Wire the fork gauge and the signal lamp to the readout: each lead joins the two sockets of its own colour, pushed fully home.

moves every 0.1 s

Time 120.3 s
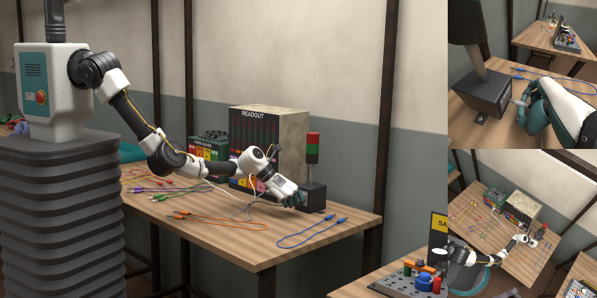C512 R561639667538587532564500423002t518534607i520557608m507545563r490543555l478542551e455589633

hold
Rt501513493i503487493
Rt501517490i503484490l501499500
R500498501t502523485i505479484r500500501
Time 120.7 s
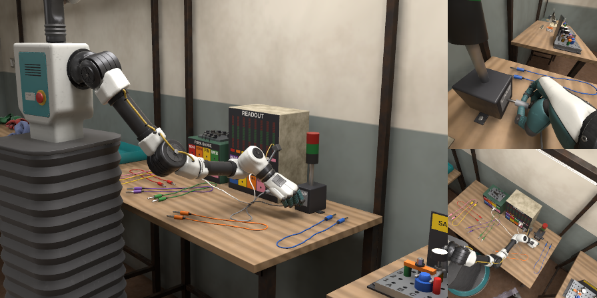C512 R561639667538587532564500424002t518534606i518556608m507545563r490543555l478542551e455589633

R501498503501501499500t501519489i504482488r499500500
R503498506502502498500t501516491i503485490m500501499r500500499
R505497507502503498500t502518490i504483489r500500499
R507496509502503497500t502521488i504480487
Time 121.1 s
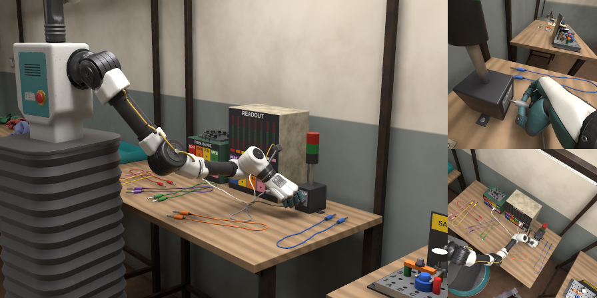C512 R562640668539586532563501422002t517534606i519557608m507545562r490543555l478541551e456589636

R508497511502503497500t503523485i505478484
R509498511501502498500t504525483i506476482m500499501
R510496512t505526481i506475480
R512496513501500499500t506526482i506475481
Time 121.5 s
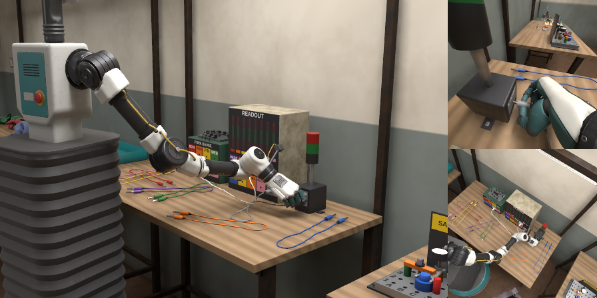C512 R564640670543585532559500419001t514535605i519557607m507545563r490543555l478541551e457588641

R513496515
R513496515t508525484
R513496515
hold
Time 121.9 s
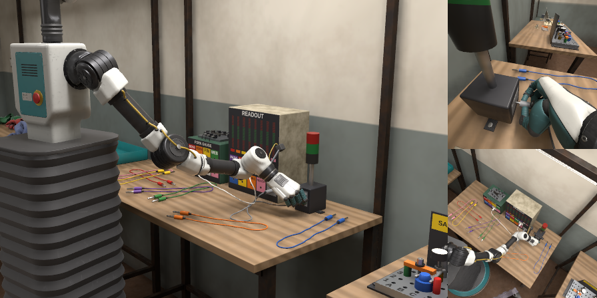C512 R566640671544584531558500419000t511537604i518557607m507545562r490543555l478541551e458587645

R510497513501498499500
hold
hold
R511496514
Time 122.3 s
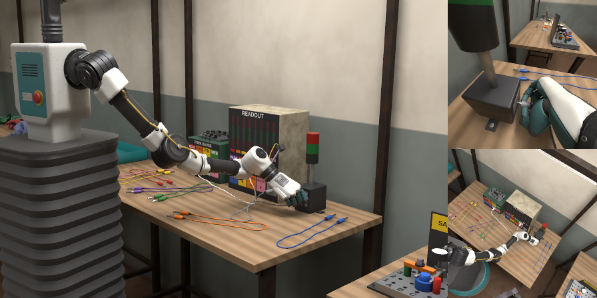C512 R566640671544584531558500419000t511537604i518557607m507545562r490543555l478541551e458587645

R513496515
hold
hold
hold
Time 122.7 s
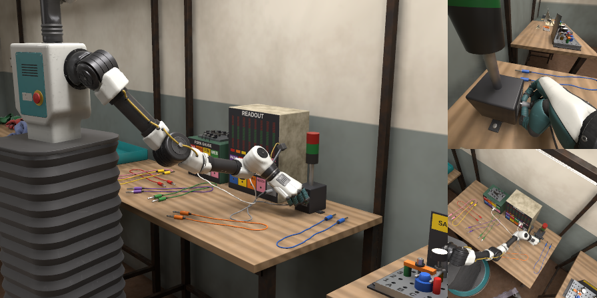C512 R567639672543584531558500419000t511536604i519557607m507545563r490544555l478541550e460586647

R507497511
R507497510r500500501
R503497506t509518490i504481487m500500502r500499502l500499501
R500497502t507504498i501496496m500500505r500497505l501498505
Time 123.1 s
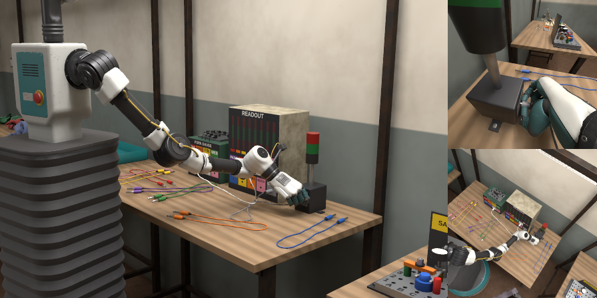C512 R567639672543584532559500419000t511536605i518557608m507545563r490544555l478541550e459586646

R499498502t506493503i499507500m500500507r500498506l501497506
R500498502t506491503i499509500m500499506r500498509l501499507
Rt504491503i499509500m499499505r500499508
Rt503493501i499505500m499500505r500499507
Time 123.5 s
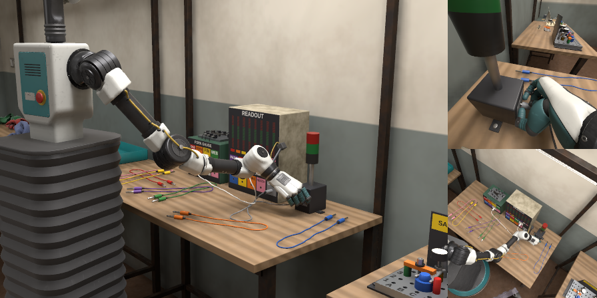C512 R567639672544584533559500420009t516531606i518565608m507544569r490540563l479539558e458587644

Rt504494500i500501500m499500506r500500505l500500501
Ri500498500m500501506r500501504
R499502501m500501507
R494502496499499501500t503499500
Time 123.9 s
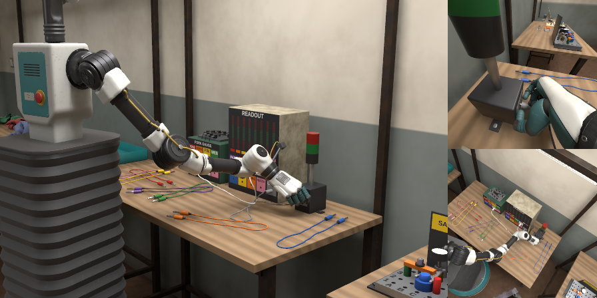C512 R567638672544584533560500420015t517525606i517566608m506543574r490540568l479539559e458587643

R488503489497497503500t503500500
R483505485496496505500t500502501r500500499
R482504486496496505500t498503500r500500498
R489499492
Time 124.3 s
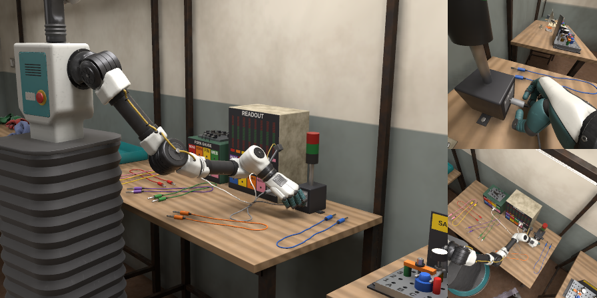C512 R562640668537588531563500423014t519526607i517566608m506544579r490541568l479539559e456589635

R495497497m500500498r500500498
R498498500m500500497
hold
Rm500500498
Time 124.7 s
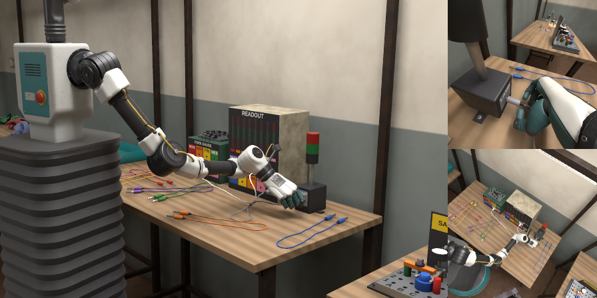C512 R561640667537588530564500423012t518528606i517566608m506544576r490541566l479539559e455589634

hold
Rt500505500i501495500
R500497499
R500496499499499501500i501495500
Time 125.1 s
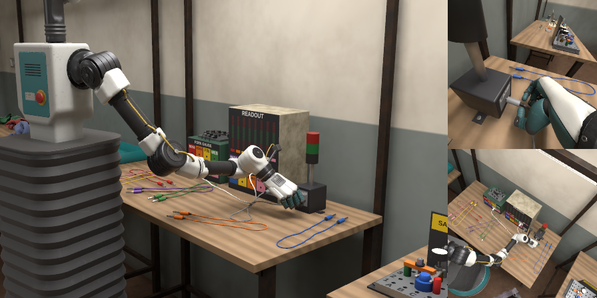C512 R561640666537588530564500423007t518531606i518562608m506544575r490541566l479539559e455589634

Ri500495500
R499498501500500500500t500501500i500495500
Rt500497500i500495500
Rt500496500i501495500
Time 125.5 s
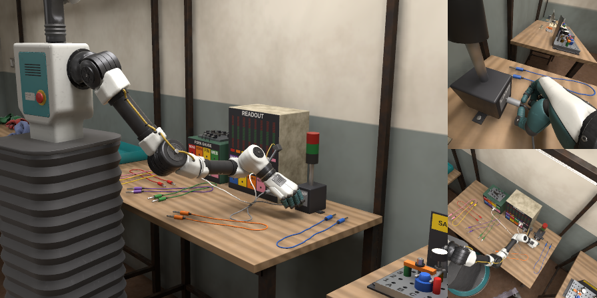C512 R561639666536588530564500423004t518531606i519556608m506544575r490541566l479539559e456589634

R499498500i501495500
Rt500501500i500499499
Rt501509498i501494496m500500498r500500499l500500499
Rt502518492i503486490m500500497r500500497l500500498
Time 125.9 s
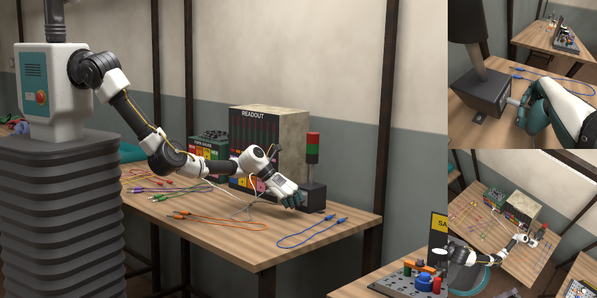C512 R561640666536588530564500423000t517534606i519553607m506544573r490541565l479539559e456589634

Rt503524485i505479482m500500497l501500497
Rt503523486i505479484m500500497r500500497
Rt502519489i504483488m500500497r500500497l501501497
R501496502501500499500t502514492i503486491m500500497
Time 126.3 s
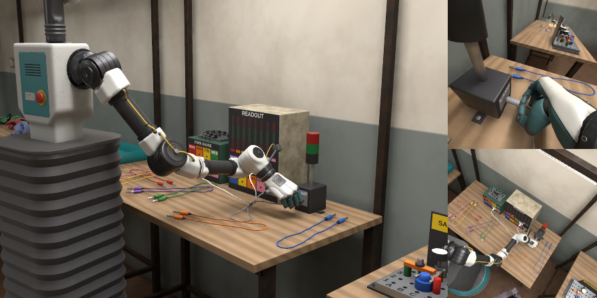C512 R561640666536588530564500423000t518537605i519551607m506544570r490541562l479539556e455589634

R503497504501501498500t501515492i503485491m500500497r500500497l500500498
R505497507502501498500t502518489i504482488m500500497l500500498
R506497509503501497500t503521487i505480486m500500497r500500497l500500498
R508497511503501497500t503523485i505478483m500500497l500501498
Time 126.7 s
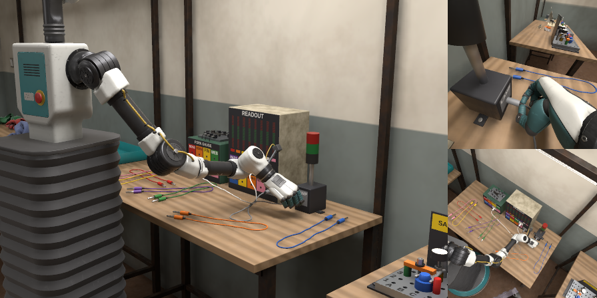C512 R562640667539586532562500422000t518537605i519551607m506544565r491540558l479540553e455589635

R509497511502501497500t504526482i506476480m500500497r499501498
R508496511m500501498l500501499
Rt504526482l500501499
Rr500501499
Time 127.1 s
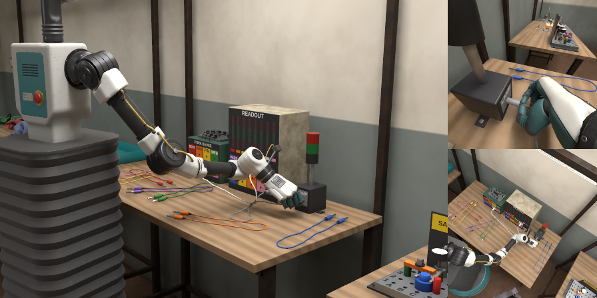C512 R562640667541586531561500421000t517537605i519551606m506545563r490542556l478541551e456589637

R508496511501499499500
hold
Rr500501499
R505496507t503521486i504481485m500500501r500501501l500500501
R500495502t501509496i501495495m500501504r500499502l500500503
R499496501t500495501i498511500m500499506r500498505l501498507
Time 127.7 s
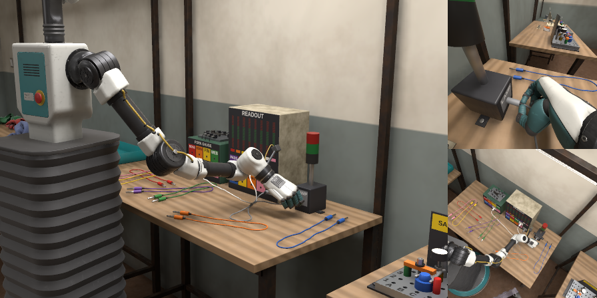C512 R562640667541585533562500421000t517537605i519553606m506545566r490542558l478541553e455590635

R499496501500500500500t500490503i498514501m500498509r500498508l500498504
Rt500488504i498515502m500499506l500499502
Rt501492501i499507501m500499504r500500504l500500502
Rt500498499i500501500m500500502r500500502
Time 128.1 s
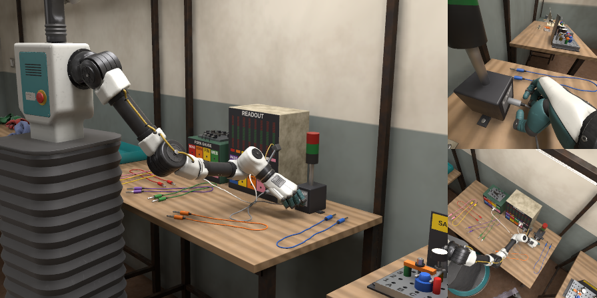C512 R562639668542585533562500421014t517526607i517568608m506543573r490540565l478539558e455590634

Rt500501499
Rl501500501
Rl501500501
R497495498
R490484492
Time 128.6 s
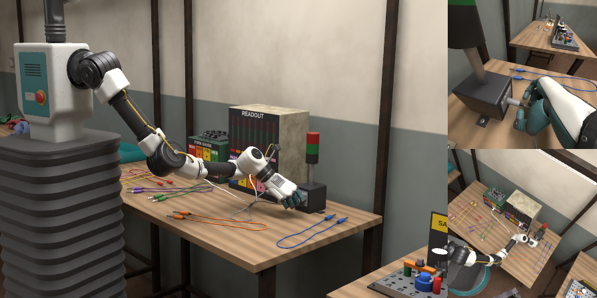C512 R562639667542585533562500421013t517527607i517566608m506543574r490540566l479539559e455590633

R482473484
R474467478
R473470478500498500500
R485483486499494501500
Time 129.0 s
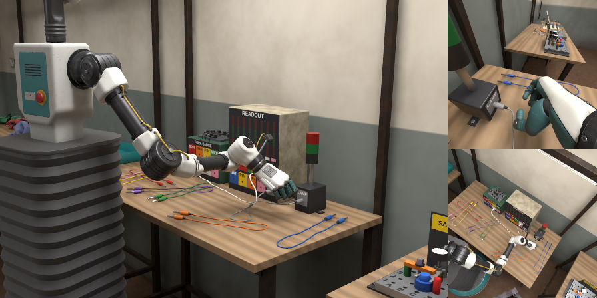C512 R553627659542585533562500422013t517527607i517566608m506543574r490540566l479539559e453586613

R498494495499492502500
hold
hold
hold
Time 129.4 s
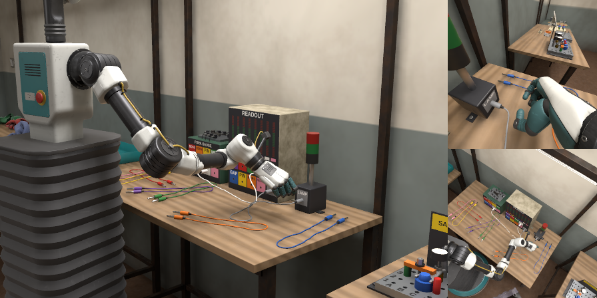C512 R552626658538586535568500426013t517527607i517566608m506543574r490540566l479539559e454582608

hold
B500499500
B498493500
B496485500
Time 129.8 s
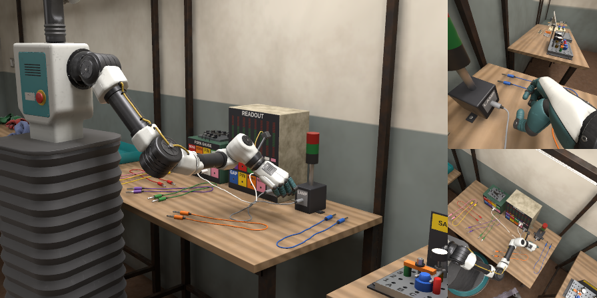C512 R552626658538586535567500426013t517527607i517566608m506543574r490540566l479539559e454582608

B494476499
B492469499
B491466499
B491468499
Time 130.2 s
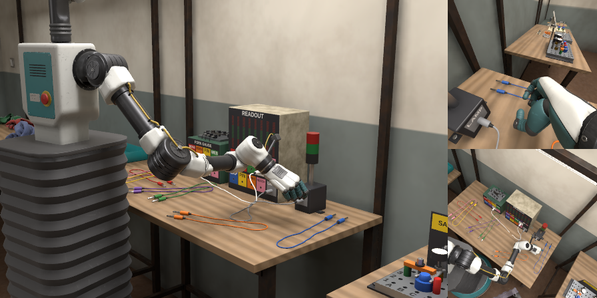C512 R560627649538586535567500426013t517527607i517566608m506543574r490540566l479539559e462582598

B492472499
B494479500
R497497503499500500500 B497489500
hold
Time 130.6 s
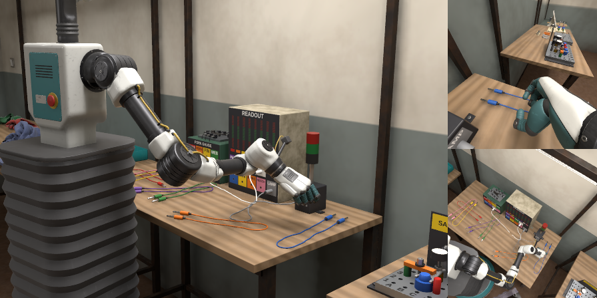C512 R567627639538586535567501426013t517527607i517566608m506543574r490540566l479539559e468583590

hold
hold
hold
R501500498
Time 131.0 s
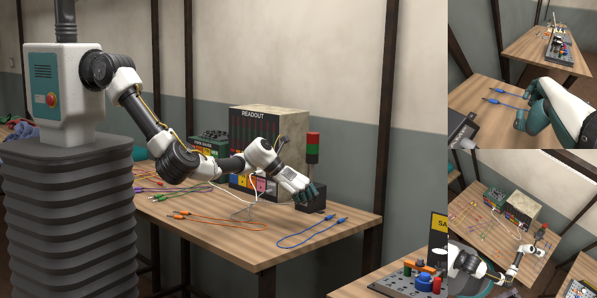C512 R566626640538586534567500426013t517527607i517566608m506543574r490540566l479539559e468583591

hold
hold
hold
hold
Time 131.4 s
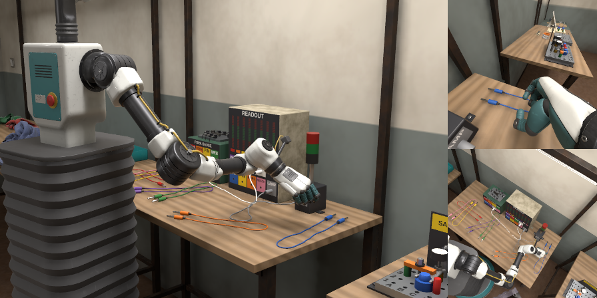C512 R567626639538586534567500426013t517527607i517566608m506543574r490540566l479539559e468582590

hold
R511503508499493501500
R523509516497486502500
R531516522497483503500
